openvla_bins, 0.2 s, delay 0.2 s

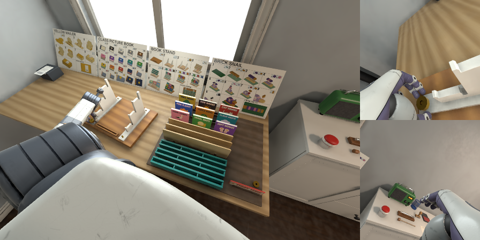R 594 190 323, 32 18 93, 50 -86 0, 96, tips 15 -12 123, 21 106 124, 4 106 125, -13 107 122, -28 104 102. L -533 1 883, -1 62 79, 98 14 -11, 34, tips 16 -22 124, 24 -71 126, 6 -71 125, -10 -40 64, -21 -39 58. Base. Head 37 52. Camera 749, 0 -61 -79

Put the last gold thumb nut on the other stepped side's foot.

128 128 128 128 128 128 255 128 128 128 128 128 128 128 128 128 128 128 128 128 128 128 130 117 112 128 129 129 97 128 131 128 128 127 128 128 126 128 128 128 128 128 128 128 128 128 128 128 128
